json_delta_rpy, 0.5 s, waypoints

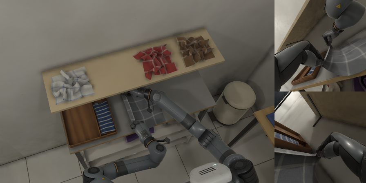R 751 66 82, 45 54 -71, 46 54 70, 0, tips 14 41 125, 24 49 124, 6 51 126, -13 48 121. L 537 65 79, 61 18 -77, -75 -19 -64, 0, tips 15 -41 124, 24 -50 125, 6 -51 126, -13 -48 121. Base. Camera 18 291 1501, 44 -19 -88, -34 -94 3

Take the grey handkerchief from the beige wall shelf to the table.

{"right": {"position": {"x": 5.4, "y": -102.5, "z": 2.1}, "rotation": {"roll": -4.9, "pitch": 3.9, "yaw": 3.7}, "thumb": {"thumb_x": 4.7, "thumb_y": 25.0, "thumb_z": -9.6}, "index": {"index_x": -0.7, "index_y": -11.6, "index_z": -4.9}, "middle": {"middle_x": 0.0, "middle_y": -8.3, "middle_z": -4.3}, "ring": {"ring_x": -0.4, "ring_y": -0.1, "ring_z": 0.0}}, "left": {"position": {"x": 4.7, "y": -104.3, "z": 3.9}, "rotation": {"roll": -1.0, "pitch": 3.7, "yaw": -0.3}, "thumb": {"thumb_x": 4.4, "thumb_y": -23.5, "thumb_z": -10.0}, "index": {"index_x": -1.0, "index_y": 13.5, "index_z": -5.9}, "middle": {"middle_x": 0.0, "middle_y": 8.7, "middle_z": -4.4}, "ring": {"ring_x": 0.0, "ring_y": -0.6, "ring_z": 0.4}}, "base": {"forward": 0.1, "left": 0.0, "turn_left": 0.0}}
